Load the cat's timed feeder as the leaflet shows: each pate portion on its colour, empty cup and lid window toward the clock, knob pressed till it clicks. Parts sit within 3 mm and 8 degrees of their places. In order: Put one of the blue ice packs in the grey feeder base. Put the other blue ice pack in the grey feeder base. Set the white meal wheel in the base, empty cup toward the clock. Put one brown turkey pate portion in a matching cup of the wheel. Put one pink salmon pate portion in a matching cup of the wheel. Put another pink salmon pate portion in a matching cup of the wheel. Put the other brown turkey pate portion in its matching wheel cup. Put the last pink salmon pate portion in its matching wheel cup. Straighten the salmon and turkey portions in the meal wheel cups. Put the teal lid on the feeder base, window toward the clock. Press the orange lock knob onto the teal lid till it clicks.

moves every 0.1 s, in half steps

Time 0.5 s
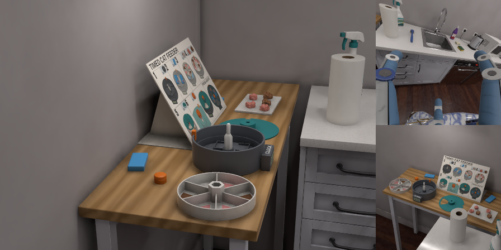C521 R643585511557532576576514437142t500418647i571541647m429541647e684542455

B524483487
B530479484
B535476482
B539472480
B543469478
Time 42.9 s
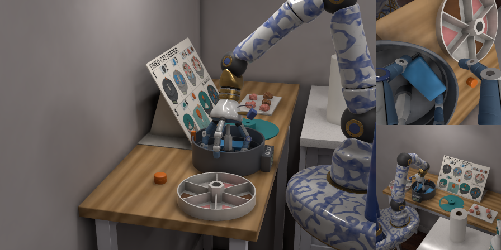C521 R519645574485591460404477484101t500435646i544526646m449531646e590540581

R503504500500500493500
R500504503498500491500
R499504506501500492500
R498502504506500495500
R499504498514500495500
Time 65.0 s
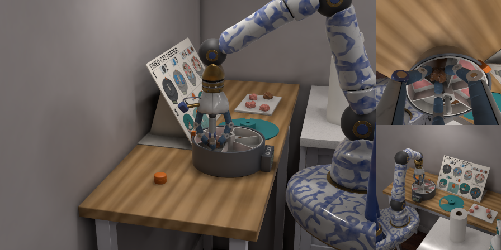C521 R514639582501600500508500600030t500478646i520511646m479512646e585540575

R500512500t500501500i499499500m501499500
R500504500t500499500i501500500m499500500
Rt500499500i501501500m499500500
Rt500499500m499501500
hold
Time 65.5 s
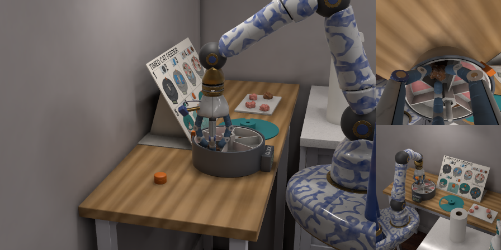C521 R513641582501600500508500600033t500476647i521512647m478512646e584540575

R501496502t500498500i502501500m499501500
R501492502t500497500
R500490500
R500486500t500497500i502502500m498501500
R500484500
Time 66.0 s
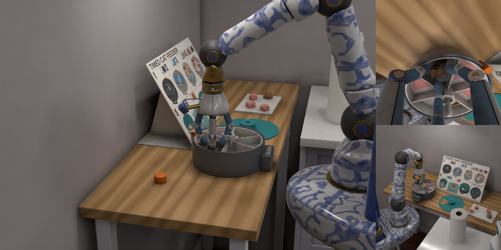C521 R514639582501600500508500600038t500473647i523513647m477513646e585540575

R500484500i502501500m498501500
R500488500
hold
hold
R500498500
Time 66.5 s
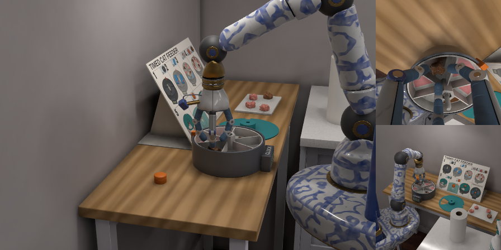C521 R514637582501600500508500600042t500471647i525514647m475514647e586540575

hold
R502500499t500503500i497499500m502499500
R502510499t500505500i495497500m504498500
R502520496t500505500
R500522497t500505500i495497500m504497500
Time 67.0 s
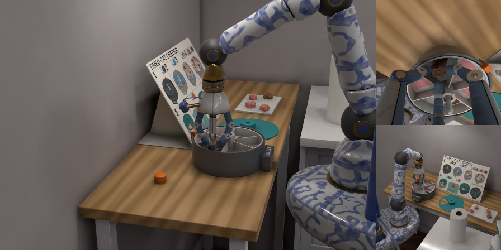C521 R514639582501600500508500600032t500476647i521512647m478513647e586540575

R502516499t500501500i499499500m501499500
R501508502499502498500t500503499i496498499m503498499
R500502500t500501500i499499500m502499500
R500500500500500500500t500502499i497498499m503499499
hold
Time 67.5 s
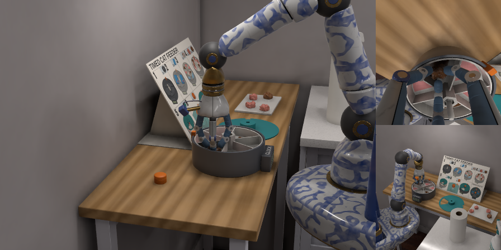C521 R514641582501600500508500600026t500479646i518510646m482511646e584540575

Rt500502499i497499499m502499499
Ri498499499
hold
R500500500t500501500
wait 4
R500502500
Ri500499500
Ri499499500
hold
hold
R497502500
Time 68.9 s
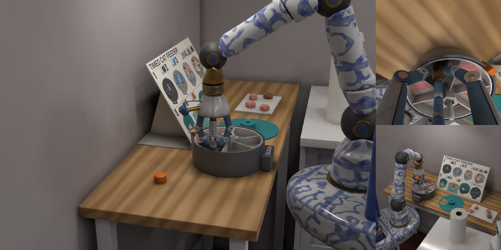C521 R514641582501600500508500600023t500480646i516509646m483510645e584540575

R494502499
R492502499
R492502499
hold
R497500500t500499500i501500500m500501500
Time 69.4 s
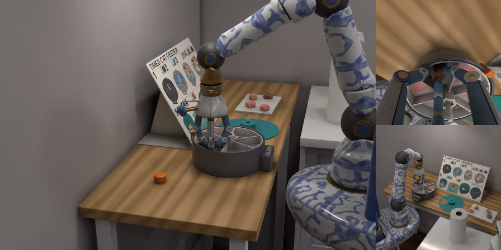C521 R513641581501600500508500600023t500480646i516509646m483510645e583541575

R498498501t500499500i501500500m500501500
R500496500
R500492500t500499500i501501500m499500500
R500488500t500497500i504502500m496501500
R503486500t500495501i506504501m495503501
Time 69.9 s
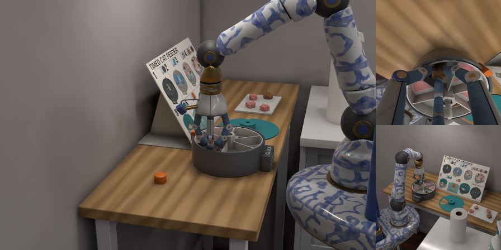C521 R512639581501600500508500600026t500478646i518510646m482511645e584541575

R505484504t500495500
R507486502t500497500i504502500m497502501
R505490504i502501500
R504494502
hold
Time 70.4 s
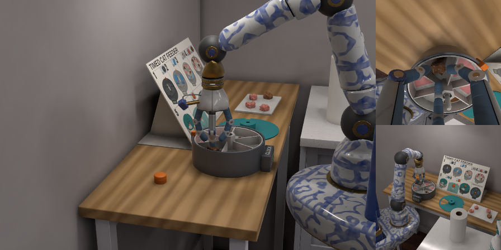C521 R514636582501600500508500600037t500473646i523513646m477513646e586540575

hold
hold
R500482500
R501458502t500496500i503502500m497502500
R502428503501502502500i504502500m496502500
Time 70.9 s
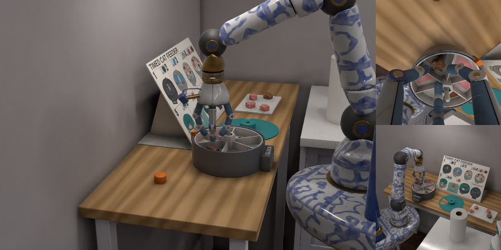C521 R514631582501600500508500600041t500471646i524514646m476514646e588539574

R507414512501504502500
R523432543504516502500
R539464578508528504500
R550488598509534506500
R553496603510536507500
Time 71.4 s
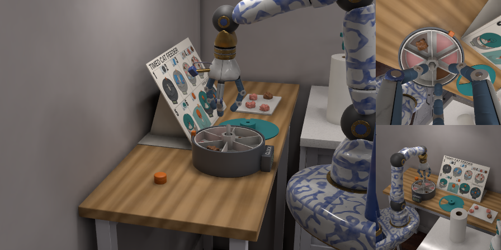C521 R522619598497600505528495596045t500470646i527515646m473515646e598537573

R553500603510538507500
R553500606510538510500
R553500606510536510500
R554500604510536510500
R553502603508538511500
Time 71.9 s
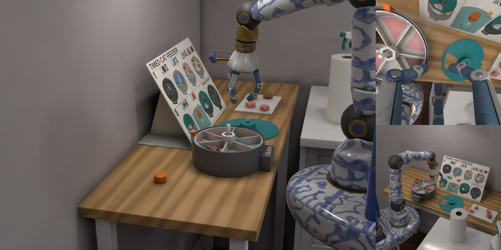C521 R536619625492599515559492581046t500470646i527515646m473515646e605536572

R553502603508538511500
R553502603508536511500
R552502604507536512500
R552502604507536512500
R552504604507536512500
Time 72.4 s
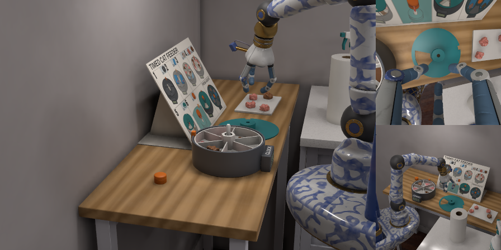C521 R550620652488596524582497557046t500470646i527515646m473515646e605536575

R547508605503534510500
R543516606496532508500
R535526609490530503500
R530534608483528498500
R524540607480526493500
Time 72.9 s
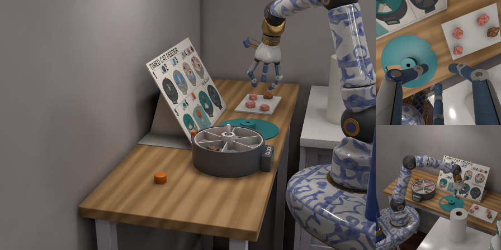C521 R560625679491598518595503532046t500470646i527515646m473515646e594541592

R521546607477526490500
R518548599477524490500
R515548589480520490500
R509542558487512493500
R503536528495506496500
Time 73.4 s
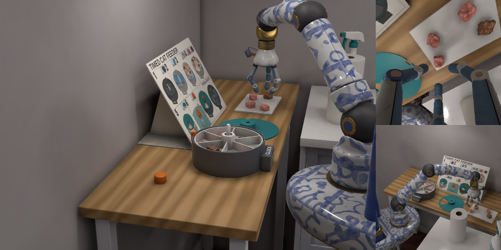C521 R564637700501600500599499515046t500470646i527515646m473515646e583560621

R500520507
hold
R500500500500500500500
hold
hold
R500514500
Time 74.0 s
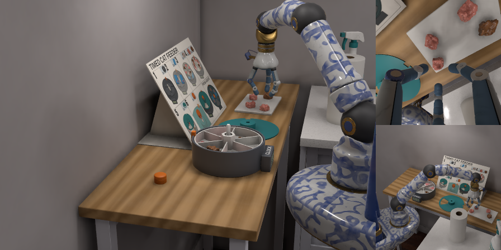C521 R565639700501600500599499514046t500470646i527515646m473515646e582562623

R502530499
R502546499
R500552500
R499548498
R500536500t500502500i498499500m502499500
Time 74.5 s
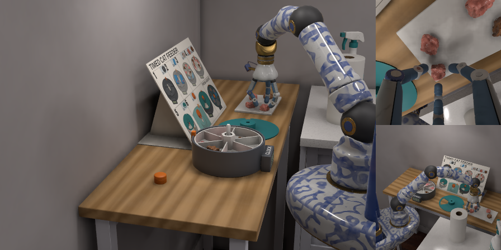C521 R565651700501600500599499514045t500470646i527515646m473515646e581564624

R502522499t500507500i493496500m507496500
R500510500t500511500i490494500m510494500
R500502500t500501500i498499500m502499500
Rt500503499i495497498m505497498
Ri495497497m505497497
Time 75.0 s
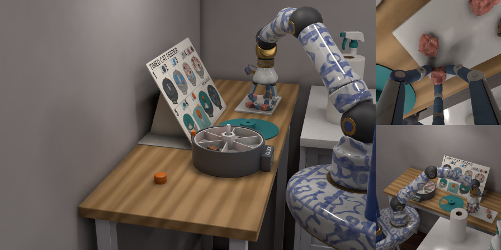C521 R565653700501600500599499514033t500476646i521512646m479512646e580565625

Rt500505499i494497498m506497498
R500496500
R500482500
R499466496
R498450471507496502500i495496498
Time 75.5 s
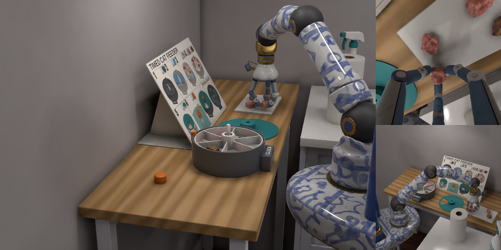C521 R565648699501600501599499515032t500477646i521512646m479512646e581563624

R495440444515492506500
R493436418520488510500
R492442408523484510500
R492448403522484509500
R489450400519482508500
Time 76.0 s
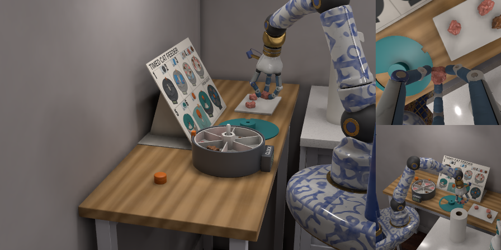C521 R562634678491598520596503527031t500477647i521512646m479512646e590544598

R488456398516482508500
R487464397514480505500
R483472395507478502500
R480480395503476500500
R477488394499474498500
